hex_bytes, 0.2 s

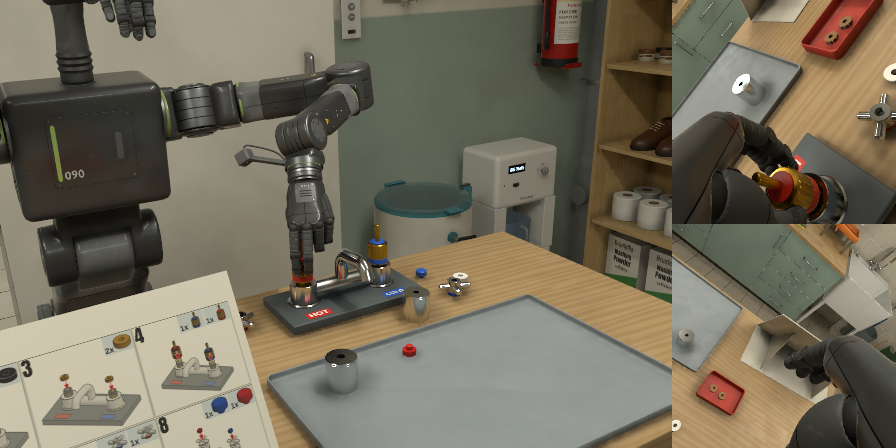R -282 62 1001, 0 100 0, 47 0 -89, 96, tips 15 -12 123, 21 106 124, 4 106 125, -13 107 122, -28 104 102. L -74 462 1078, 1 100 1, -9 -1 100, 26, tips 14 -27 124, 24 -69 125, 6 -68 125, -9 -41 57, -21 -40 52. Camera 1402, -1 34 94, 100 4 0

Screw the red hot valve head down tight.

7FE8048018008007FF0008008008008008008008008008008008008008008008007FE7FD7F980C7F6B86E1B800800800800800800800800800800800800800800800
